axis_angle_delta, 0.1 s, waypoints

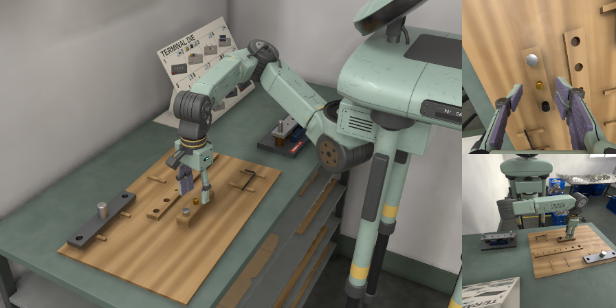R 526 247 925, 0 0 -100, 98 -18 0, 56. Base. Camera -77 1091 1707, 43 -72 -54, -86 -51 1

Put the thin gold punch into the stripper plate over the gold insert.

position: 0.0 -0.1 -1.2; rotation: 0.02 0.92 0.39 0.1; gripper: 2.5
base: 0.0 0.0 0.0
